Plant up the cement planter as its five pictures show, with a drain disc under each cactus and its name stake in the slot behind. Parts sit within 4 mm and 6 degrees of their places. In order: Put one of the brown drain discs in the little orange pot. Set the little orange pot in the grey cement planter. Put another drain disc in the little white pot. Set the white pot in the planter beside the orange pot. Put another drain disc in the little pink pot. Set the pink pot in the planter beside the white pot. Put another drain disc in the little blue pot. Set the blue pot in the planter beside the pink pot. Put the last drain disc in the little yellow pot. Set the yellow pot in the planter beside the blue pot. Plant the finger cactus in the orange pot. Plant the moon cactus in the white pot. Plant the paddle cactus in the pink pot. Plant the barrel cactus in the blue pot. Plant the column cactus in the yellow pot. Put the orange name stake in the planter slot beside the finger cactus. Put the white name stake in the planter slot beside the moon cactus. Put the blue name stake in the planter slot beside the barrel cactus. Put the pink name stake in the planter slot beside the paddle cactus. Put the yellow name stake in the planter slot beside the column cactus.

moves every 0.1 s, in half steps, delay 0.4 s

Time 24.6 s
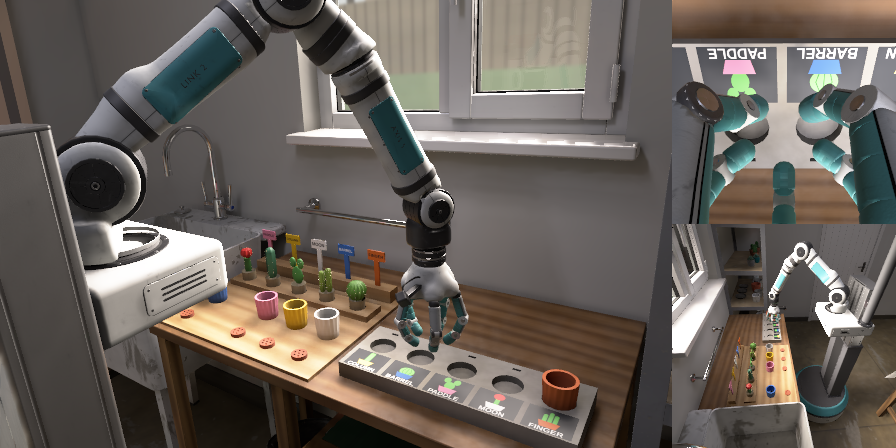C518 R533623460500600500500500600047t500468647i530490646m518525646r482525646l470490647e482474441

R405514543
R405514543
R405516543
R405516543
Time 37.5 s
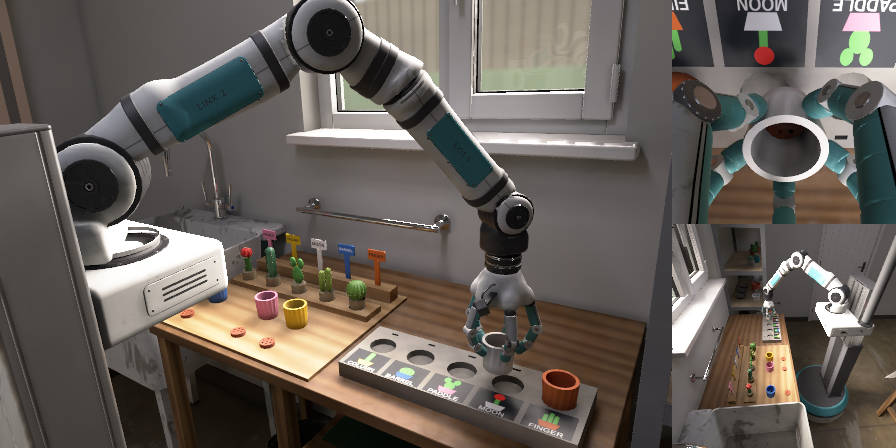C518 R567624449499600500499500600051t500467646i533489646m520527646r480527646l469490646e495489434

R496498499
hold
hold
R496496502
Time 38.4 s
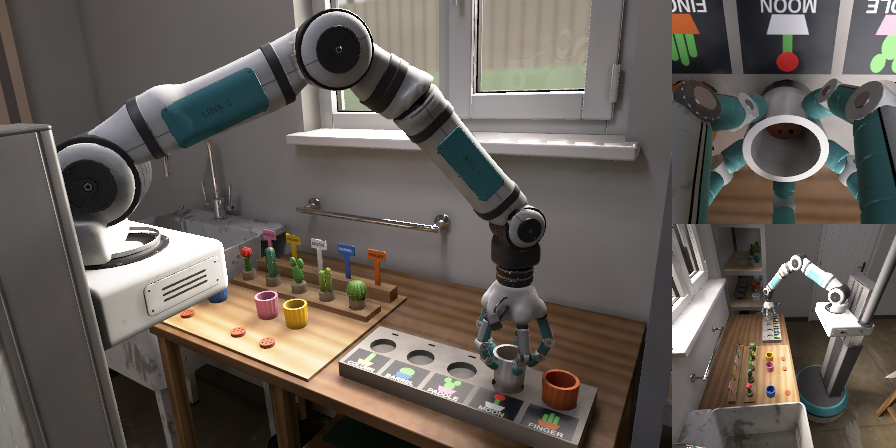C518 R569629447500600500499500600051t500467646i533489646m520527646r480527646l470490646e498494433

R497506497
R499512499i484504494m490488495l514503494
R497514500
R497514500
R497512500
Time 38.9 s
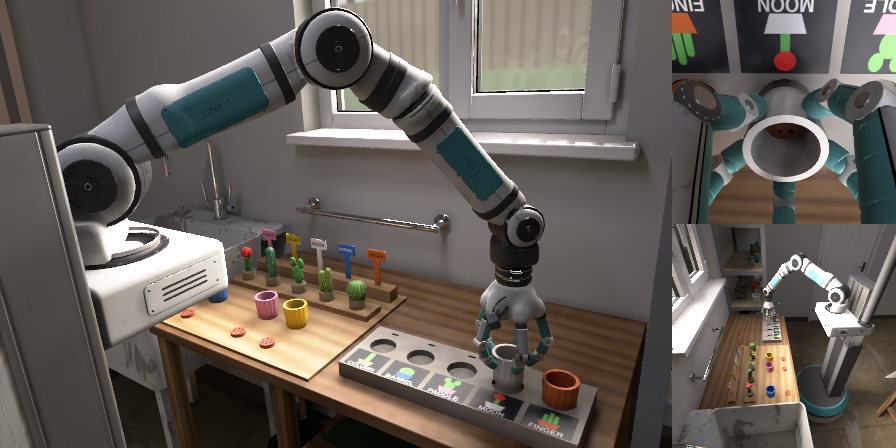C518 R569629447500600500499500600051t500467646i533489646m520527646r480527646l469490646e498494433

R497510500
R499508499
R499504499
hold
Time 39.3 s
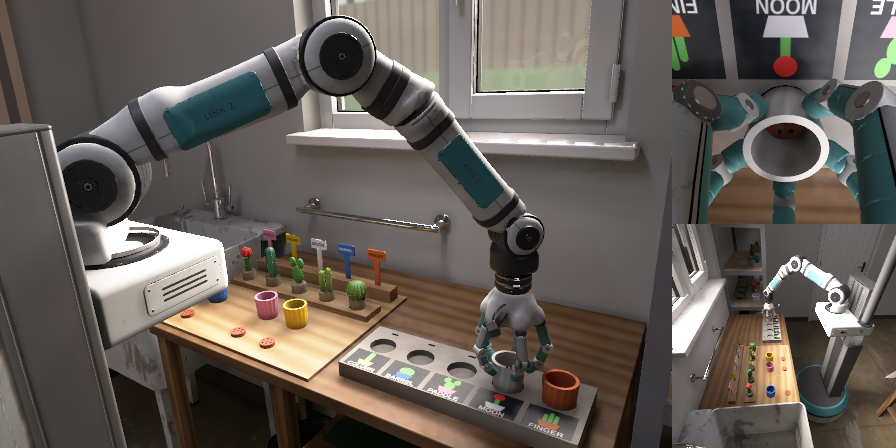C518 R569633447500600500499500600051t500467646i533489646m520528647r480527646l470490646e499497433

hold
Rt500505498i492502497m495494497r506494497l507502497
Rt500499500i499500500m500499500r500499500l501500500
Ri501500500m500501500r500501500l499500500
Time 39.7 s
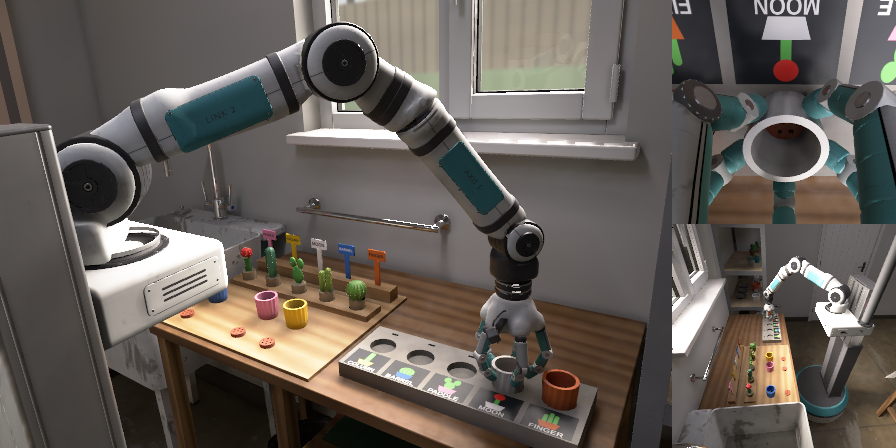C518 R569635447500600500499500600051t500467646i533489646m520528647r480527646l470490646e499499433

Rm500501500r500501500
Rt500499500i501500500m500501500r500501500l499500500
Rm501501500r499501500
Rt500495500i504498500m503504500r497504500l495498500
Rt500495500i504498500l494498500
Rm502503500
Ri501500500r499501500
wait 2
R497474500t500503500i497501500m497497500r502497500l503501501
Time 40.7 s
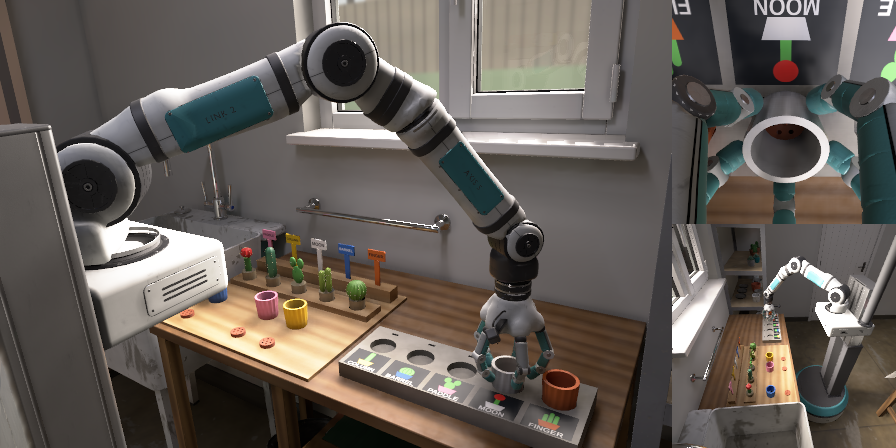C518 R569635447500600500499500600062t500462647i537488647m524532647r477532647l465488646e499499433

R496446502t500505500i495502500m496495500r503496500l504502501
R485422508r503496500l504502500
R467416515t500505500i495502500m497495500r503496500l505502500
R442432528t500501500i498500500m499498499r501499500l503501499
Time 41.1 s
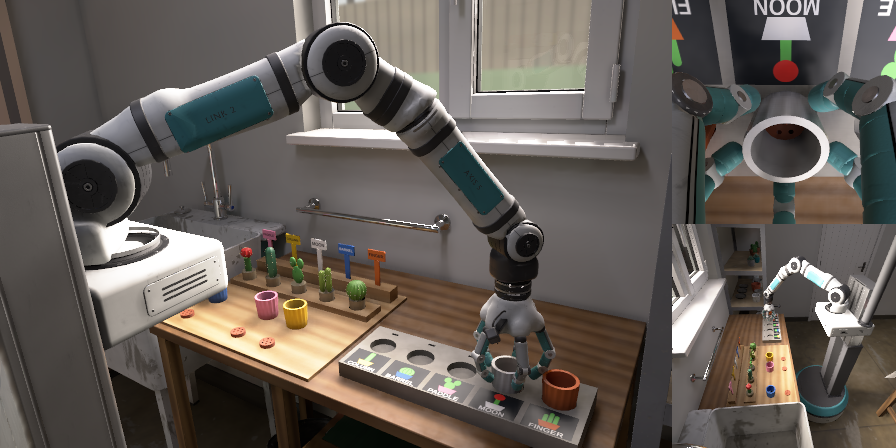C518 R569635447500600500499500600065t500460647i539488647m524533647r476533647l462487646e499499433

R420460540t500504499i494502498m496494498r504495498l507502498
R407488548t500501500i499500500m499499500r501499500l502500500
R406504549t500502499i497501499m498498499r502497499l502501499
R406512549t500505499i493502498m496494498r504494498l507502498
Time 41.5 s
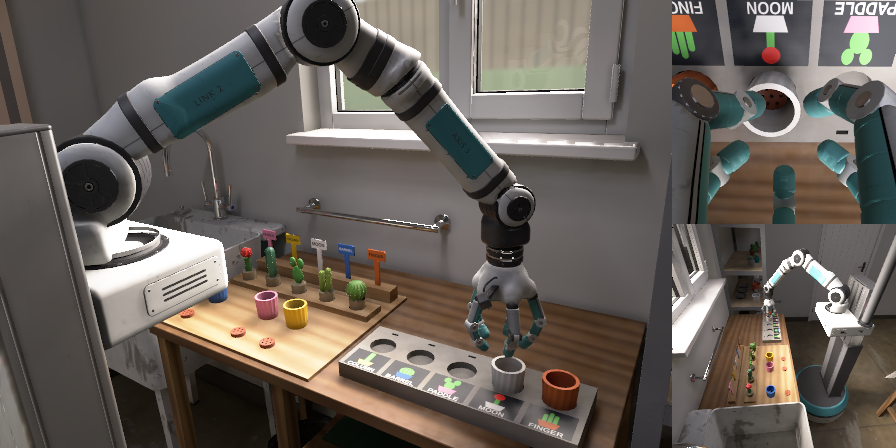C518 R564618450500600500499500600053t500466647i533489647m520528647r480528647l467489647e494487433

R406512549t500500501i499500500m499499500r500499500l501500500
R404512548t500503499i495502498m497496498r503496498l505502498
R404514548t500498501i503499502m503504502r498503502l496499502
R404514548
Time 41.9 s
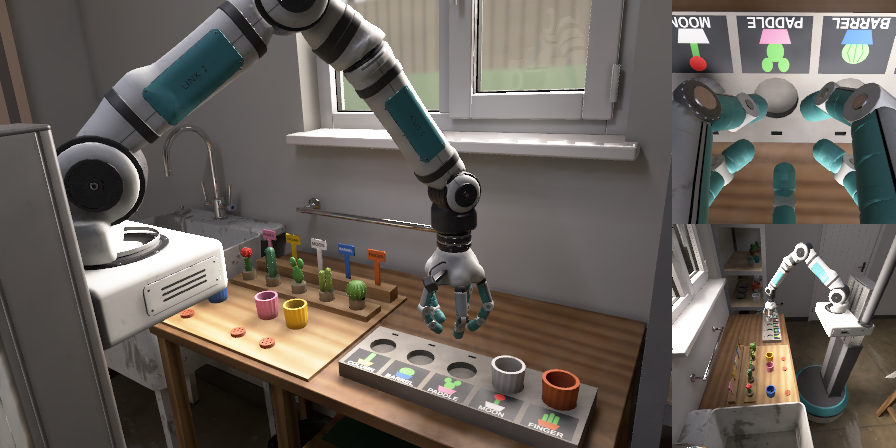C518 R544617460500600500499500600047t500468646i530490646m518525646r482526646l470490646e484475438

R406512549i504499502
R406512549
R406514546501500501500
R406512546
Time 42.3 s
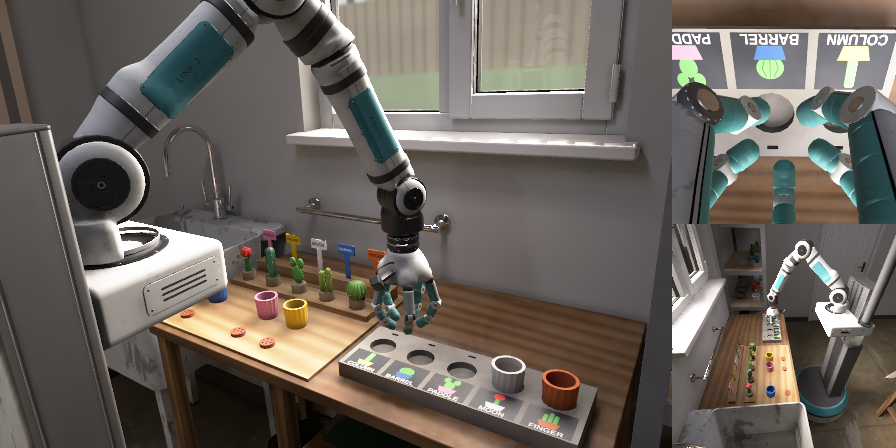C518 R523620471500600500499500600043t500470646i528491645m517523645r483524645l473491645e477470446

R407512548
R406512549
R406514549
R407514548
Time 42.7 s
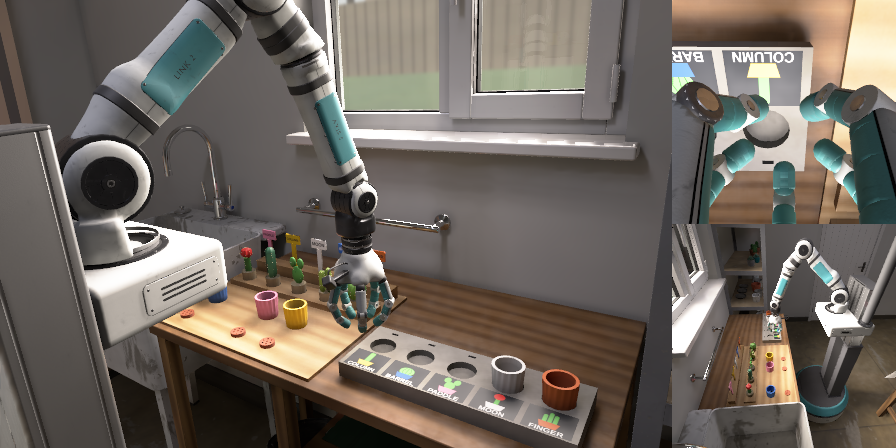C518 R502623482500600500499500600047t500468647i530490647m519526647r482526647l470490647e469468455

R407512548
R406512546
R407512548
R407514548
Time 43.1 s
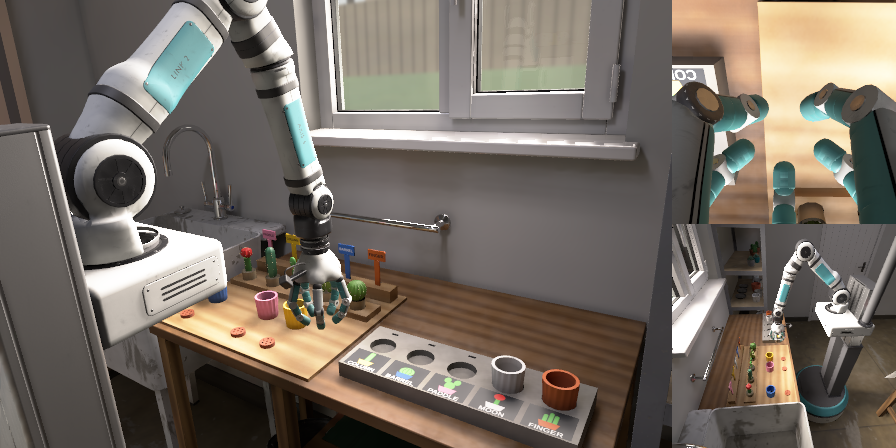C518 R481626493500600500499500600047t500468647i530490647m519526647r482526647l470490647e460468465

R407514548
R409512549
R408512546
R414516543
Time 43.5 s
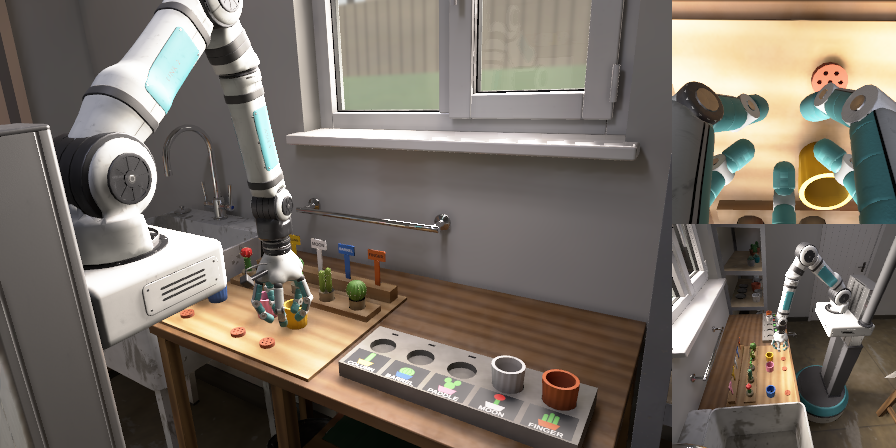C518 R460630503501600500499500600047t500468647i530490647m519526647r482526647l470490647e448469474

R424522538
R454530523
R486534506
R501522499
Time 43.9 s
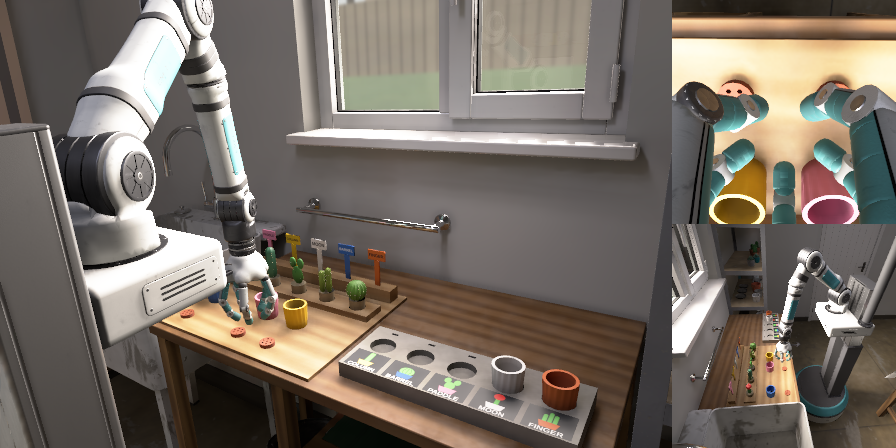C518 R439633514501600500499500600047t500468647i530490647m519526647r482526647l470490647e434473483

R501506499
hold
hold
hold
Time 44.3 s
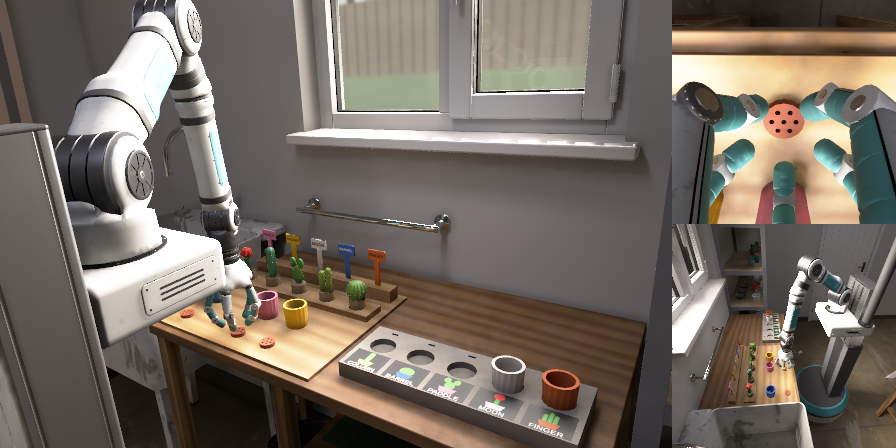C518 R431640518500600500499500600047t500468647i530490647m519526647r482526647l470490647e427479489

hold
R501498496
R504498496
R504498496
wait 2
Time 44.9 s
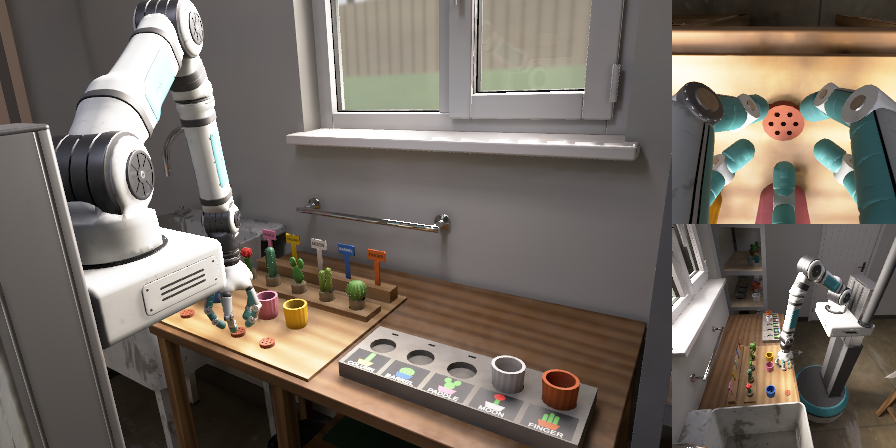C518 R431640518500600500499500600047t500468647i530490647m519526647r482526647l470490647e427480489

R500512500
R499526501
R500528500
R501522499
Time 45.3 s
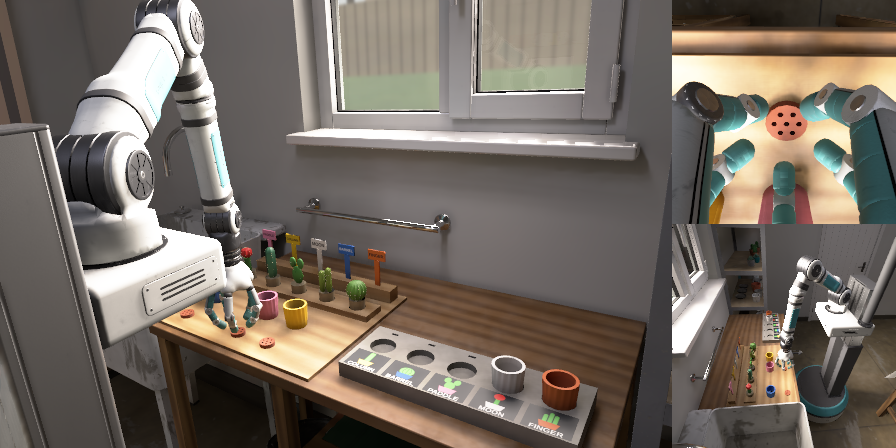C518 R431640518500600500499500600047t500468647i530490647m519526647r482526647l470490647e428480489

R501512499
R500502497
hold
hold
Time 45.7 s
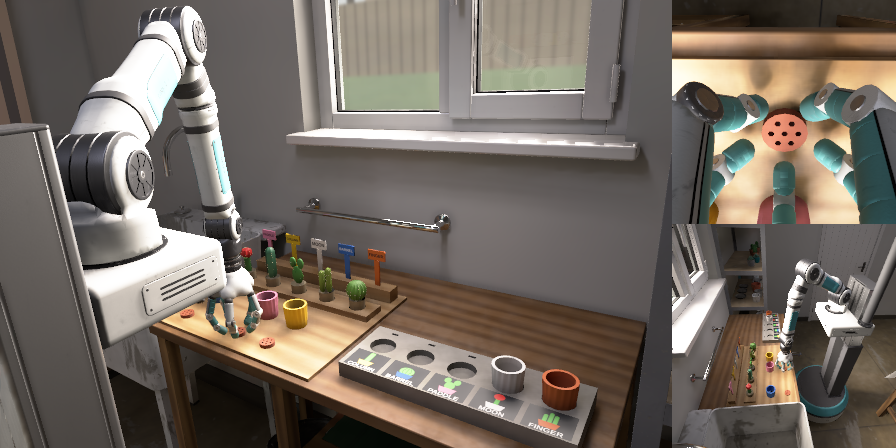C518 R431645518500600500499500600047t500468647i530490647m519526647r482526647l470490647e428484492

Rt500503500i497501500m498497500r502497500l503501500
Rt500505500i495501500m497496500r503496500l505502500
hold
Rt500505500i495502500m497496500r503496500l505502500
Rt500505500i495502500m497496500r503496500l505501500
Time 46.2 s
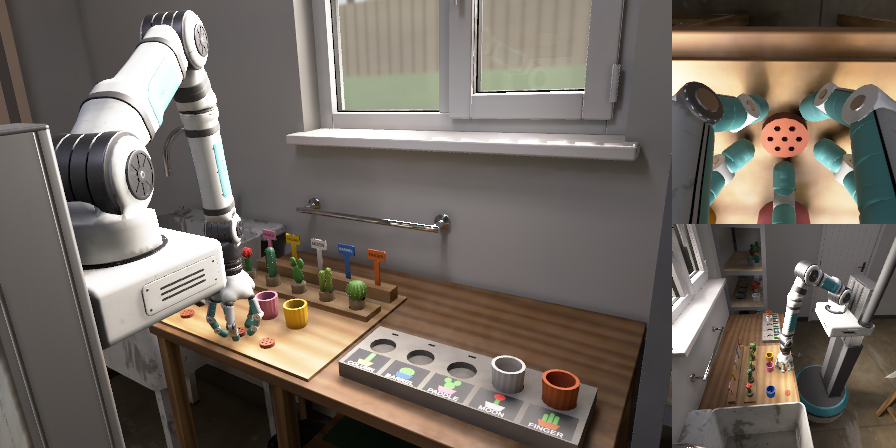C518 R431646519500600500499500600047t500468647i530490647m519526647r482525647l470490647e428485493

Rt500505500i495502500m497496500r503496500l505501500
Rt500505500i495502500m497496500r503496500l505501500
Rt500501499i498501499m499499499r501498499l501501499
Rt500504498i494502497m496495497r504495497l506502497
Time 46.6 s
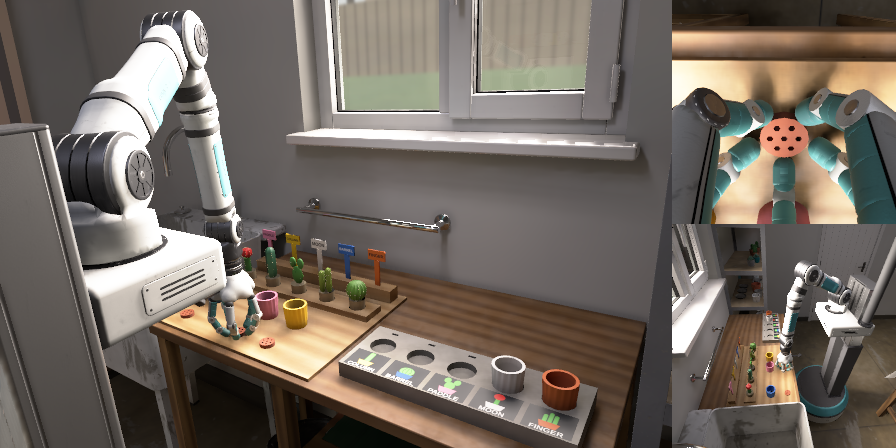C518 R431646519500600500499500600036t500474647i525492647m516521647r485521647l475492647e428485493

Rt500506496i492503495m494493495r506492495l508503495
Rt500506497m495493496r505493496l508502496
Ri493502497
Rl507502497
hold
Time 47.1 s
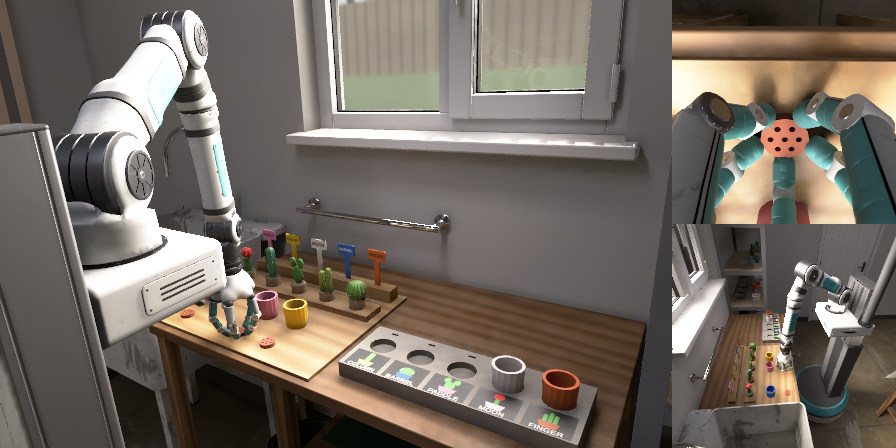C518 R431646519500600500499500600033t500476647i523492647m515520647r486520647l477493647e428485493

hold
R500490494
R500478494
R500464497
R501452501
R512440511
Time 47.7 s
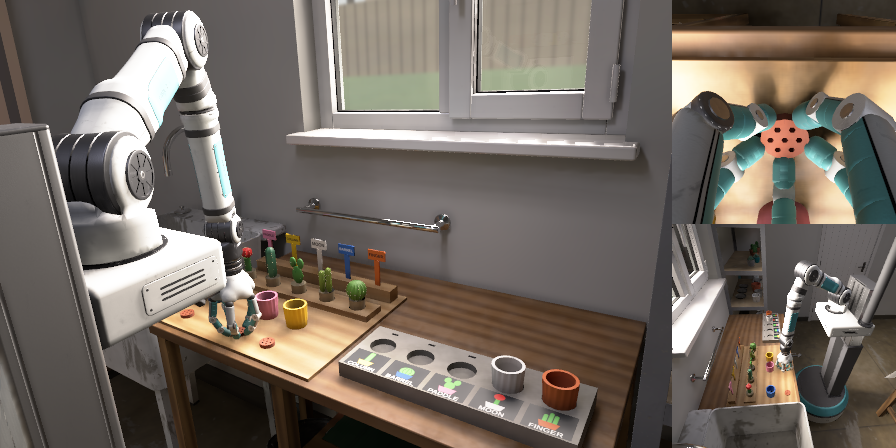C518 R431646519500600500499500600031t500477646i523492646m514519646r486519646l478493646e428485493

R524436527
R539452549
R552474567
R555488570
